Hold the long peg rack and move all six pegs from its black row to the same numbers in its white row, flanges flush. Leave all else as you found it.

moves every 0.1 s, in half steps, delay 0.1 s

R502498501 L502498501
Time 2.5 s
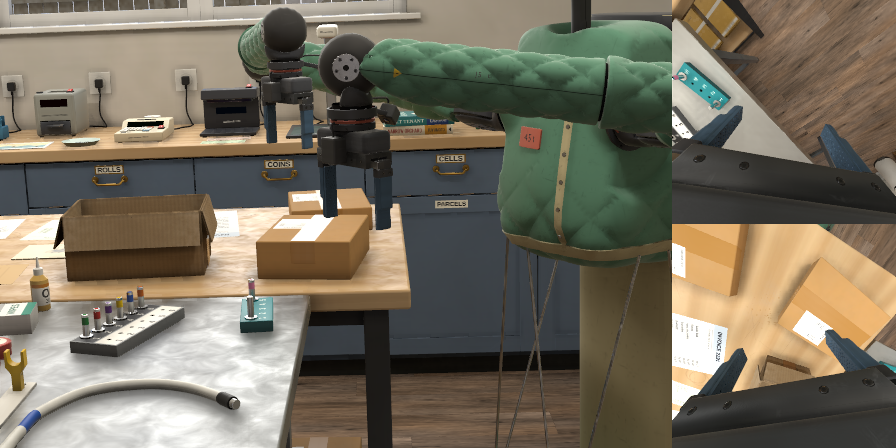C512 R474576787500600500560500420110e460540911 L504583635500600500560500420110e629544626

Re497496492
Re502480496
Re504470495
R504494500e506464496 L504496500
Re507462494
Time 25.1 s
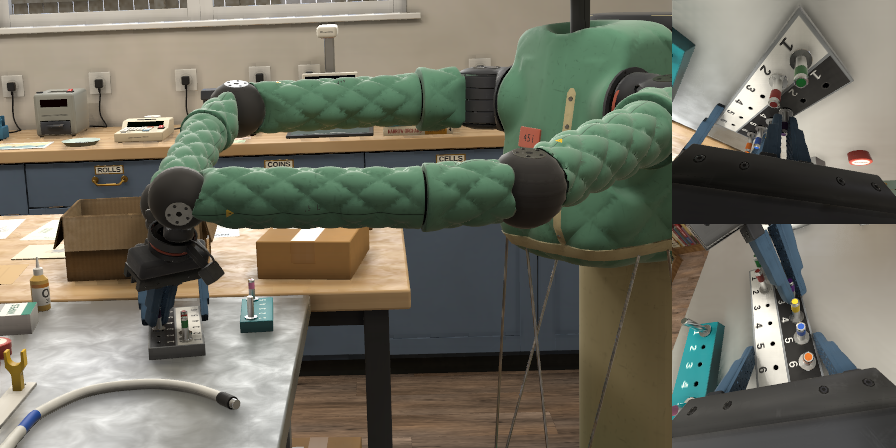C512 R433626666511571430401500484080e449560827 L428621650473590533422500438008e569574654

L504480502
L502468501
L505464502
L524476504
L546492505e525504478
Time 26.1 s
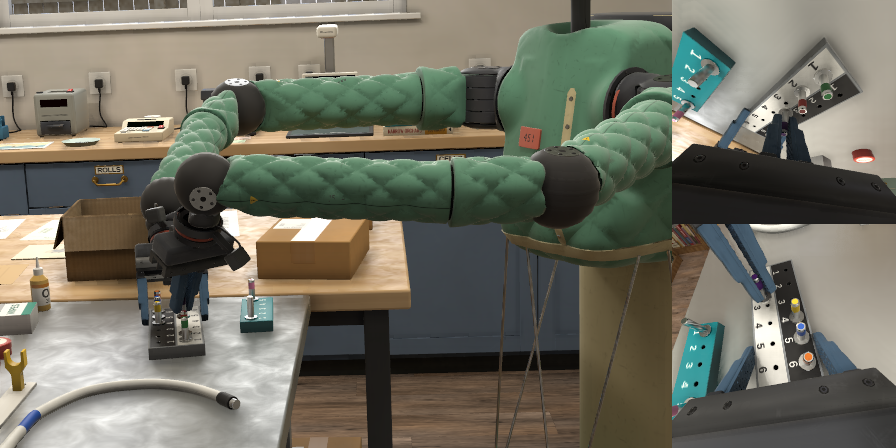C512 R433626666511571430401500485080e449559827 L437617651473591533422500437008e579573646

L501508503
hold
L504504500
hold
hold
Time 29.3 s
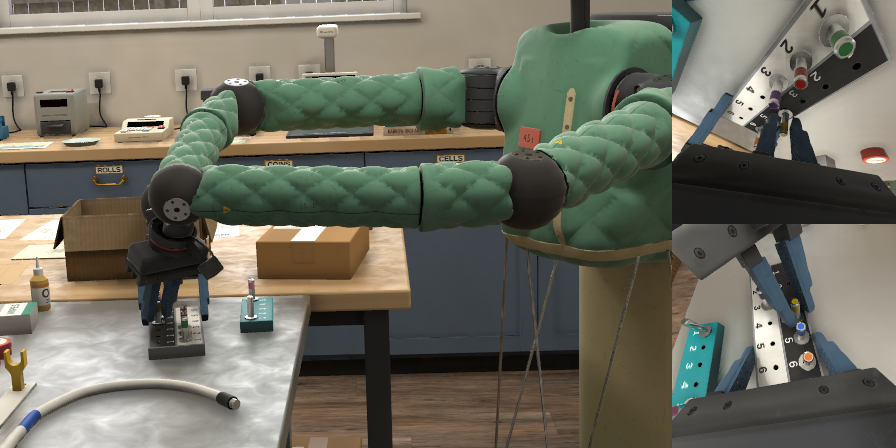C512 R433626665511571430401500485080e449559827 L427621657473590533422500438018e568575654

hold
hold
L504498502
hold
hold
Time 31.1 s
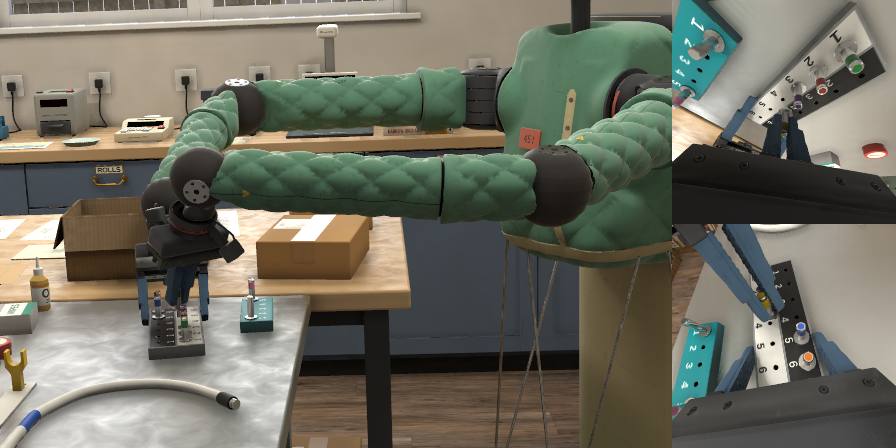C512 R433626666511571430401500485080e449559827 L435616658473591532422499437008e577573647

L502508501
L502508501
R502508501
L503504499
hold
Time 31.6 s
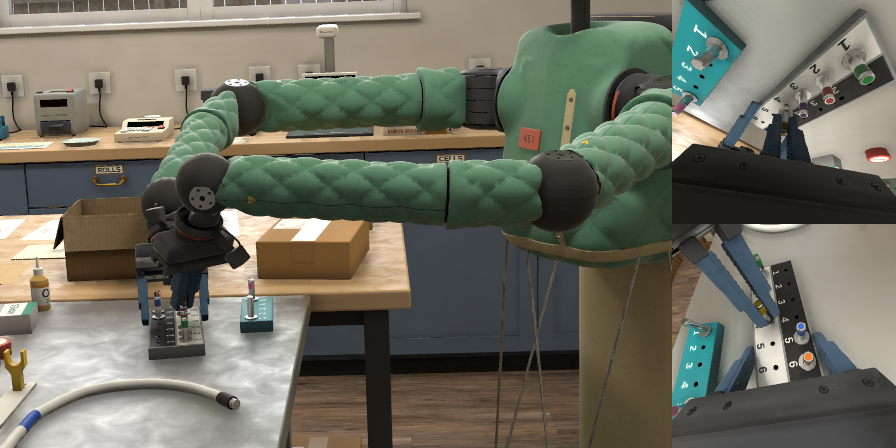C512 R433626665511571430401500485080e449559827 L436618659473591533422500437008e578575646

hold
L502504501
L504512502
L504516502
L502518501
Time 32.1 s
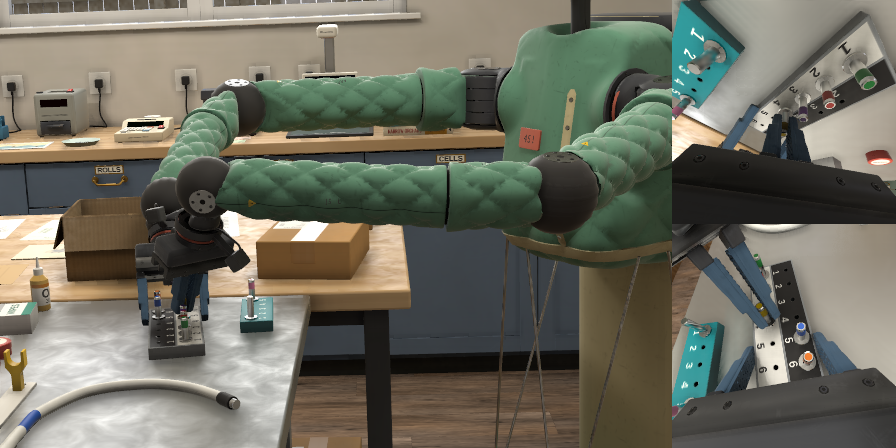C512 R433626665511571430401500485080e449559827 L436620659473591533422499437008e578575646

L502516501
hold
hold
L502508501500500500510
hold
hold
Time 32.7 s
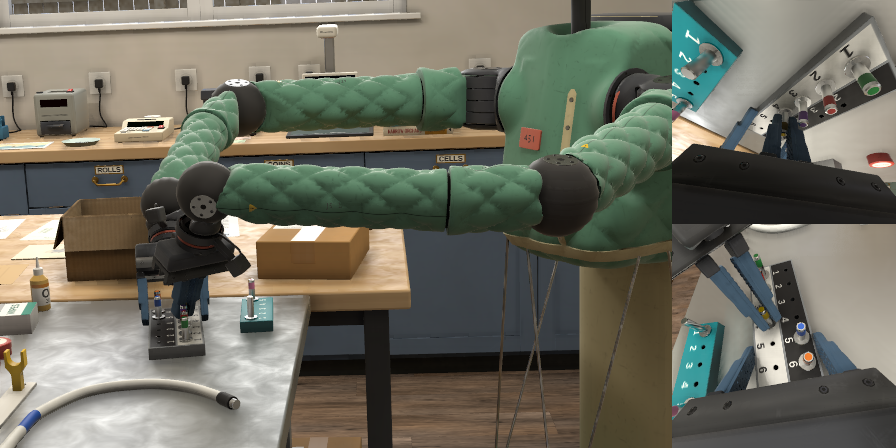C512 R433626666511571430401500485080e449560826 L436621659473590533422500438010e578576647

hold
hold
hold
L502480501
L501446503e482476511
L491430509
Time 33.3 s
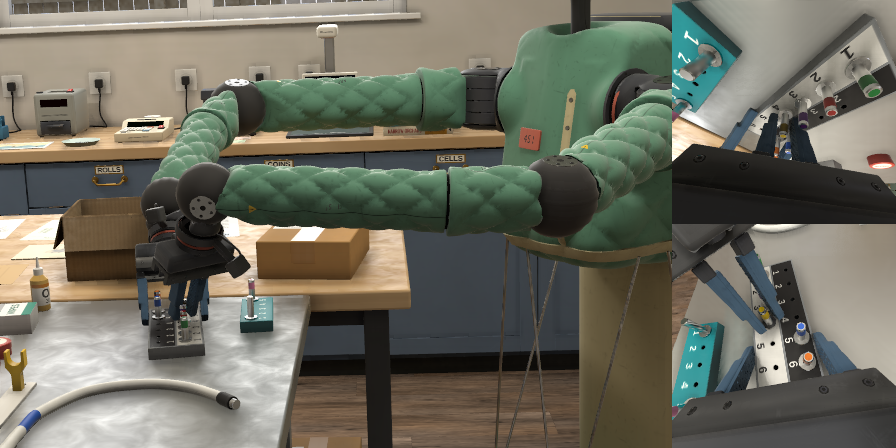C512 R433626665511571430401500485080e449559827 L436620658473591533422500438018e578577647

L474444519
L461480528
L453498531
L462522525
L481544513
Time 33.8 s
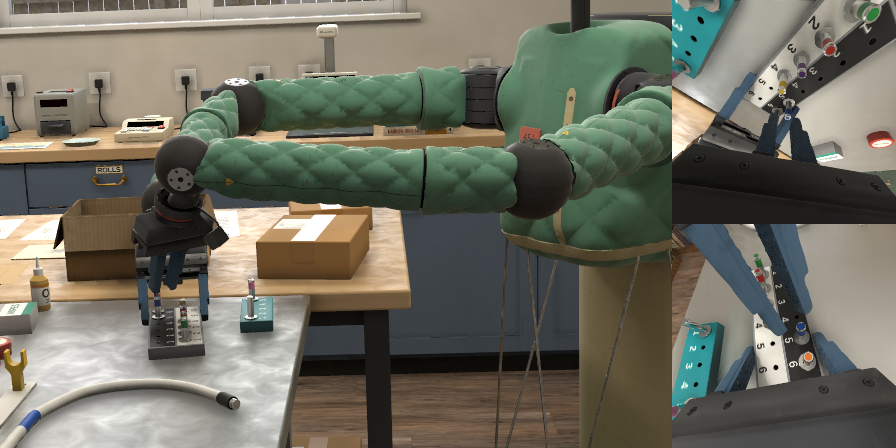C512 R433626665511571430401500485080e449559827 L428612664473591533422500438018e571571652

L496548505e477526522
L503532499
R504508500 L503512499
hold
L502498501
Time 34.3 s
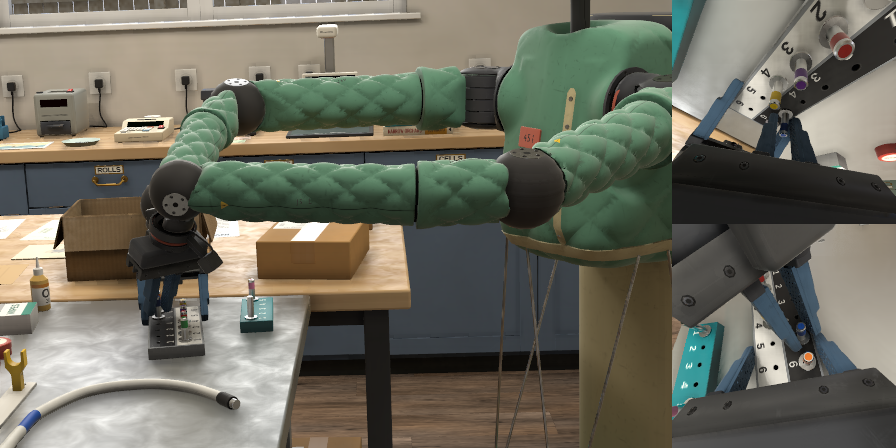C512 R433626665511571430401500485080e449559827 L426621665473591533422500438018e568574654

R502508501 L502496501500500500482
hold
hold
hold
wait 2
L504488502
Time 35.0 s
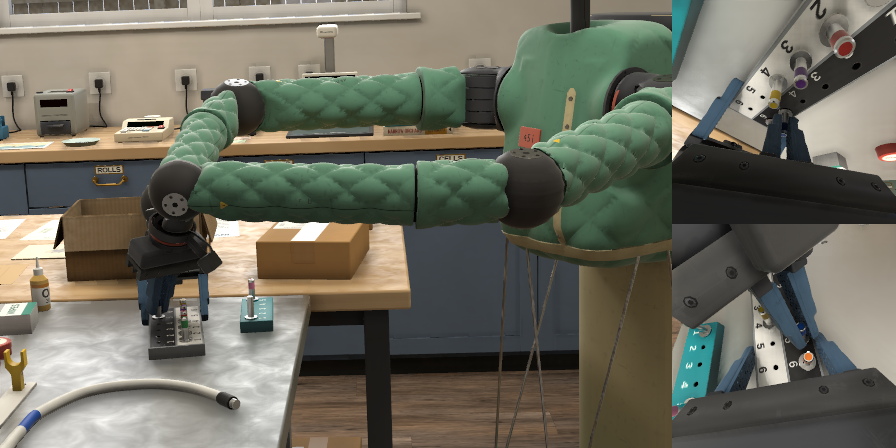C512 R433626666511571430401500485080e449559827 L426621665473591533422500438008e568575654

L504480502
L504470502
L506464501
L525476503
L544490505
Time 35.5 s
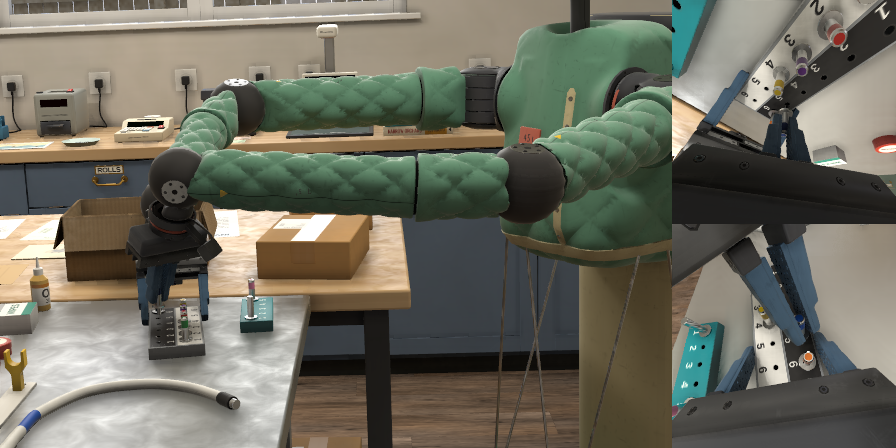C512 R433626666511571430401500485080e449559827 L426616665473591533422500438008e568573654

L550502505
R504508500 L540506505
L523508504e503510499
R502508501 L510506502
L503506503
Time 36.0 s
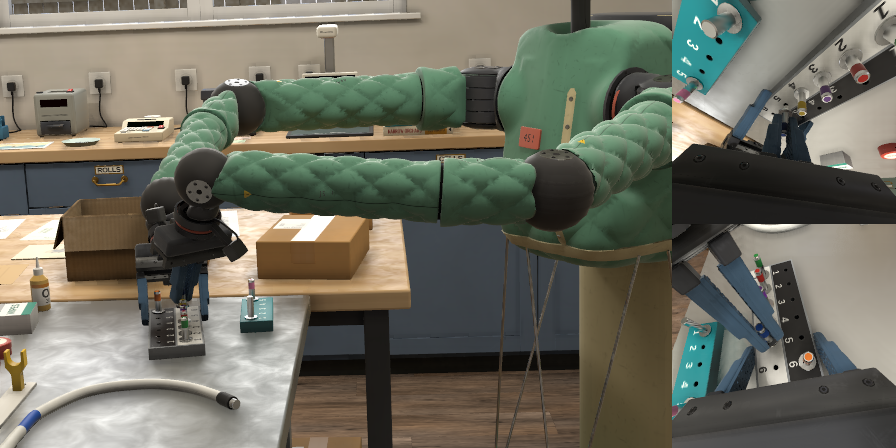C512 R433626666511571430401500485080e449559827 L435617666473591533422500438008e577574647

L502508501
hold
L502502501
hold
hold
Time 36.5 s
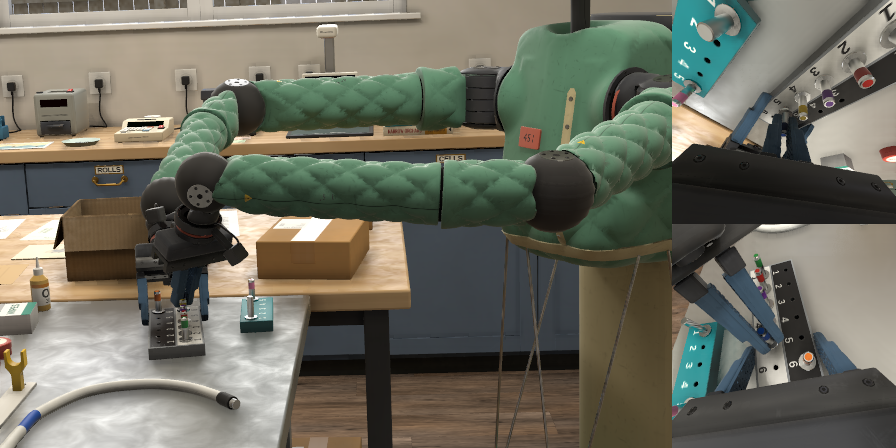C512 R433626666511571430401500485080e449559827 L435619666473591533422500438008e577575647

L502506501
L504512502
R502502501 L504516502
R504498502500500500500 L504518502
hold
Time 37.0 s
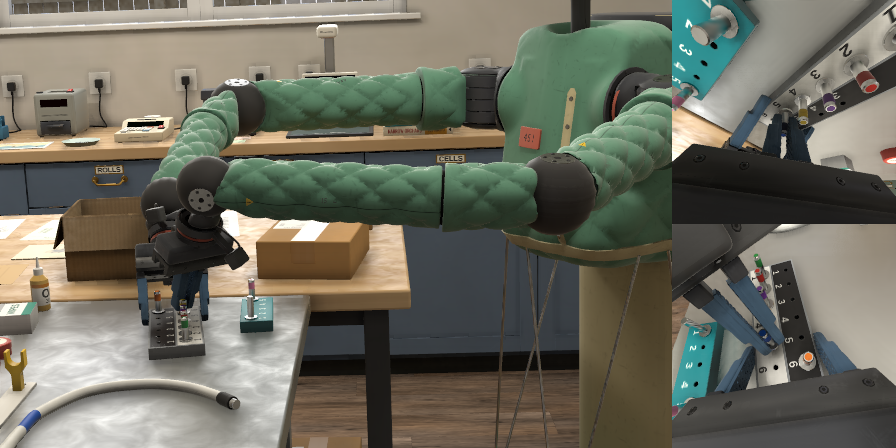C512 R433626666511571430401500485080e449559827 L435620666473590533422499438008e578576647

R502496501
hold
hold
R502496501500502500510 L502508501
R502496501500502500508
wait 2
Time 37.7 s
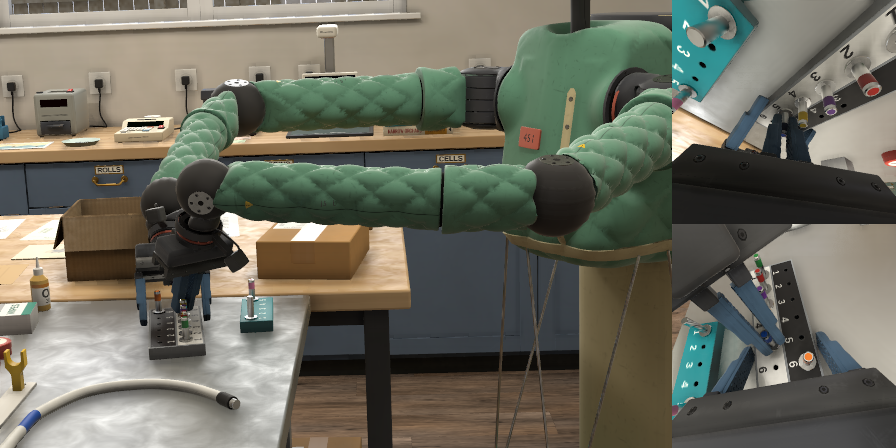C512 R433626666511571430401500485090e449559827 L435621666473590533422500438008e577576647

R500496509
R499498522
R498498530
R498496528
R499496522
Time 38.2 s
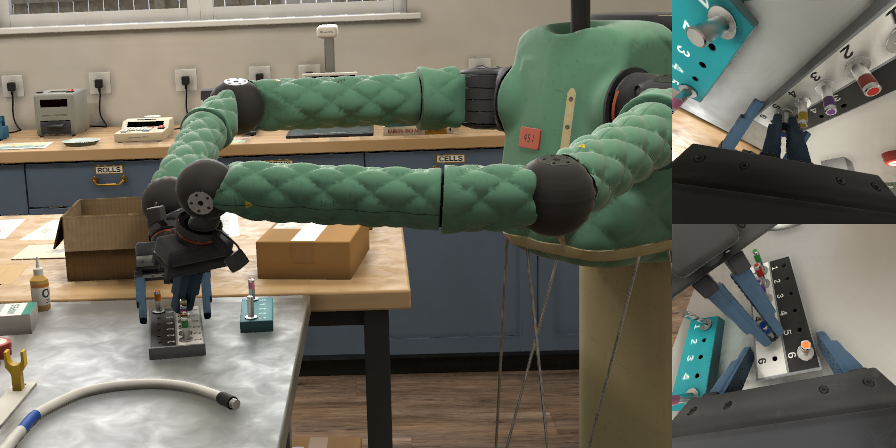C512 R432626669510571430401500485088e448559830 L435621666473590533422500438008e577576647

hold
hold
R502498501500500500460
R502498501500500500460
R501496503500500500460
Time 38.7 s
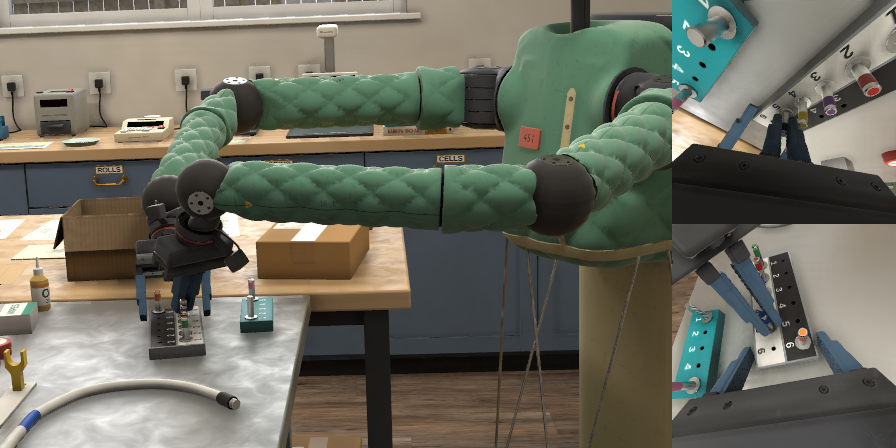C512 R432626672511570430401500485088e448559833 L435621666473590533422500438008e577576647

R502496501500500500460
R502496501500500500490 L502508501500498500510
R502496501500500500490
R502496501500500500490
hold
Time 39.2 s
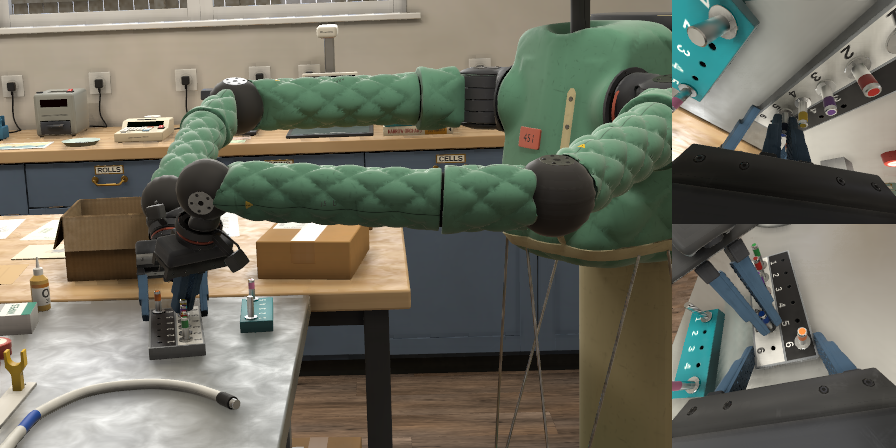C512 R432626672511570430401500485080e448559833 L435621666473590533422500437017e577576647

L504494502
L501464503
L498434505e474470514
L483434512e460468526
L469458521
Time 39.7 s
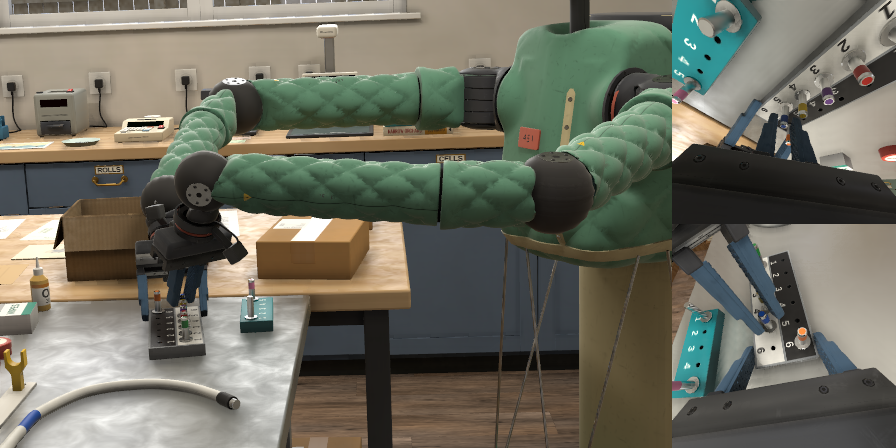C512 R432626672511570430401500485080e448559833 L435616667473590533422500437018e577573647

L458490529
L457508527
R502500501502500501500 L472530518
R504502502 L488542508
R504502500 L500534500
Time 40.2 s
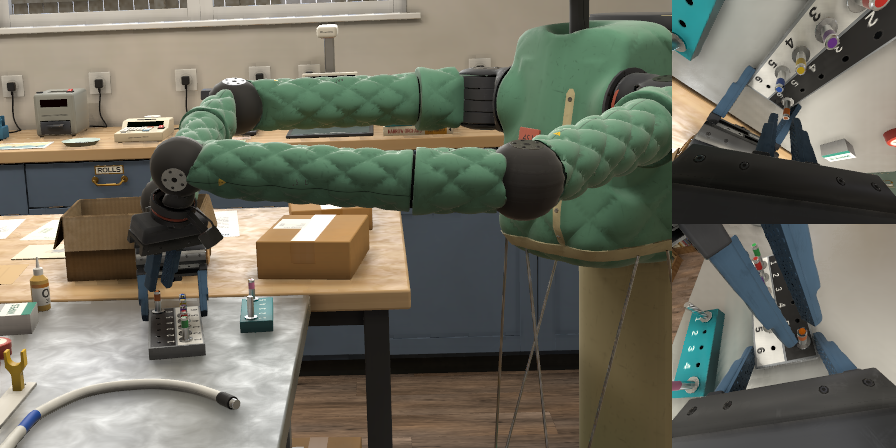C512 R432626672511570430401500485080e448559833 L425614672474591533422500437018e568572654

L503520499
hold
hold
hold
R504502502 L503498499500500500482
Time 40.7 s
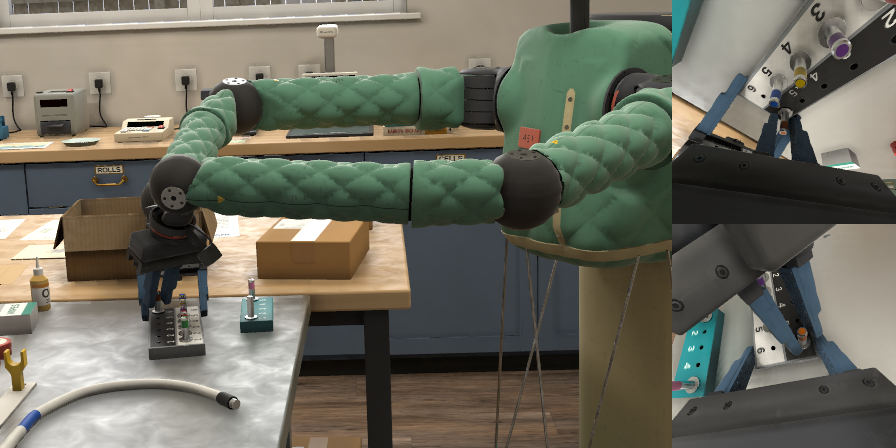C512 R432626672511571430401500485080e448559833 L425620672473590533422500437018e567575655

hold
hold
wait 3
L504488502
L504480502
L502468501
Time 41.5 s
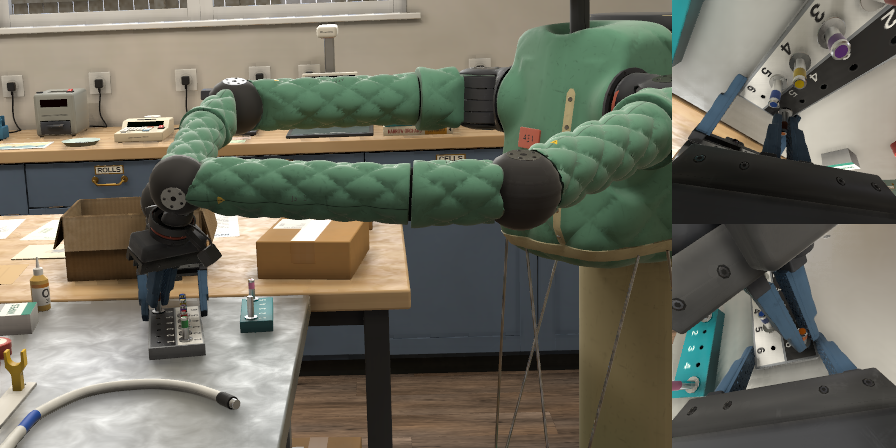C512 R432626672511571430401500485080e448559833 L425620672473591533422500437008e567575655

L506464501e483484512
L527476503e504494495
L546490505
L549500504
R504502500 L540506503
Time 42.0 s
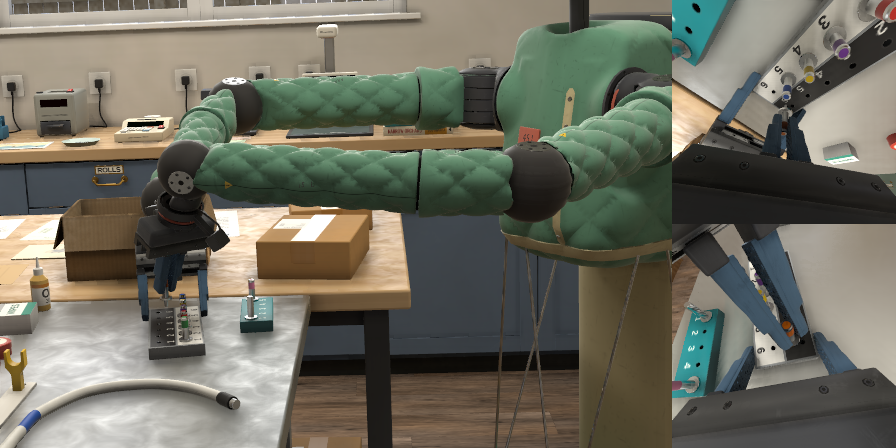C512 R432626672511571430401500485080e448559833 L429615673473591533422500437008e572572651

L524508504
R502502501 L510508502
R502502501 L501508503
L502508501
hold
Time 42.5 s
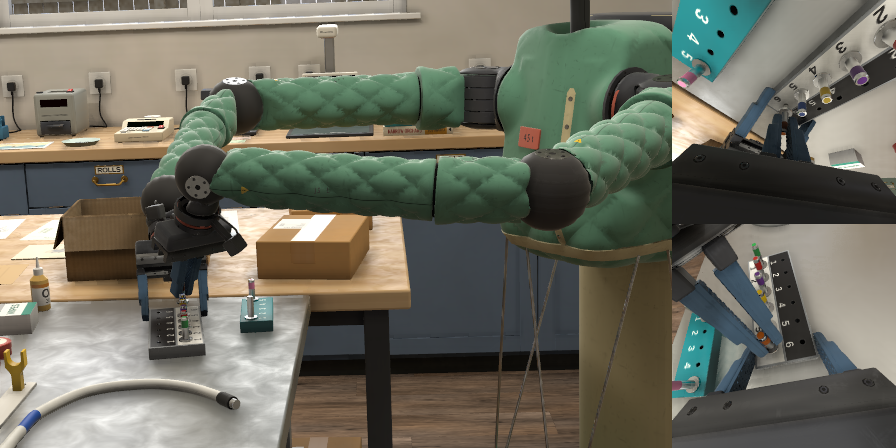C512 R432626672511571430401500485080e448559833 L434617673473590533422500437008e576574648

L503502499
R503502499
hold
hold
L502504501
L504512502
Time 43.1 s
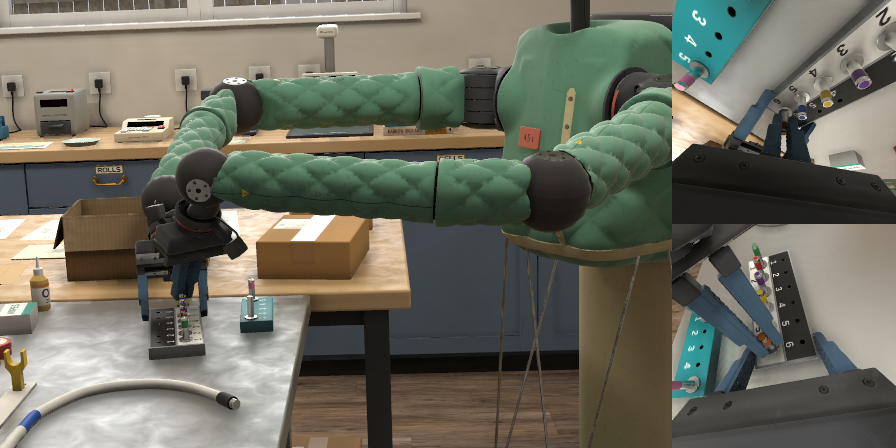C512 R432626672511571430401500485080e448559833 L434618674473590533422500437008e576575648

R504500502 L504516502
R504496502 L504518502
hold
hold
L503508499498500499510
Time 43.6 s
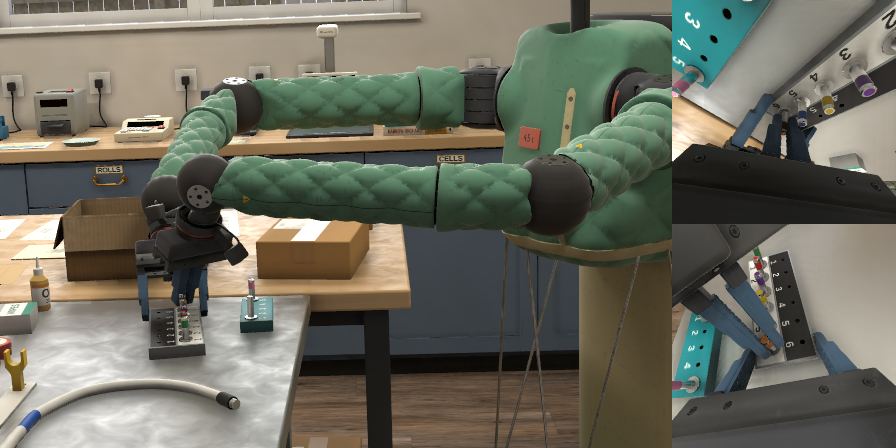C512 R432626672511571430401500485080e448559833 L434620674473590533422500437008e576576648

hold
hold
hold
L503494503
L504470502
L504446500500500500510e480476511
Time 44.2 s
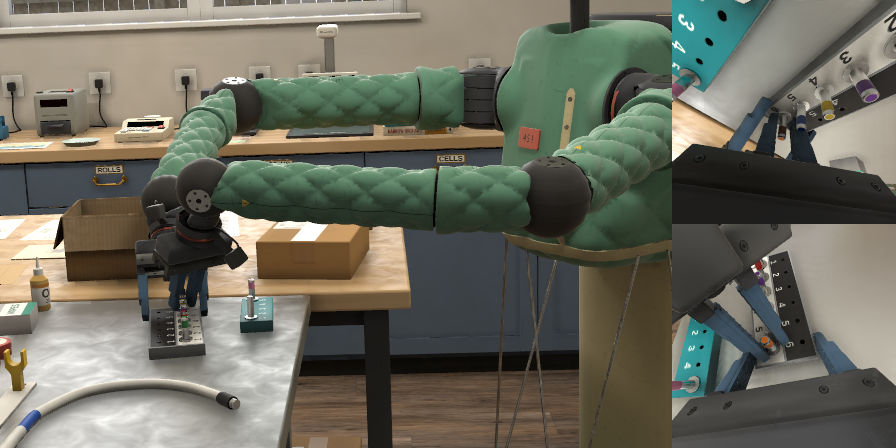C512 R432626672511571430401500485080e448558833 L434622673473591533422500437018e576577648

L503422493
L506410483500500500534
L508412462
R502496501500502500500 L510420448500500500530
R493496506499514502500 L510436448e490472508
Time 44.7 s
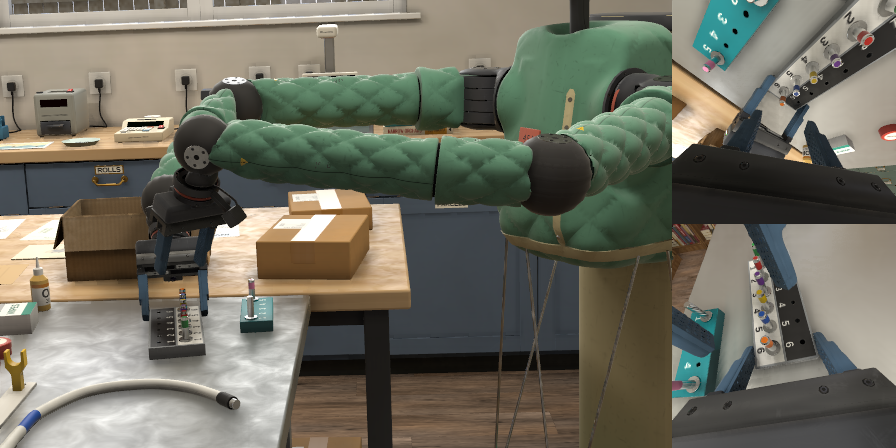C512 R432626672511571430401500485080e448559833 L435604670473591533422500437062e577568647

R486496511499528502500 L509452460
R484496515500536500500e507442479 L506476481
R483496514500536500500 L503490493
R484496510502534501500
R484496510502536501500e512464464
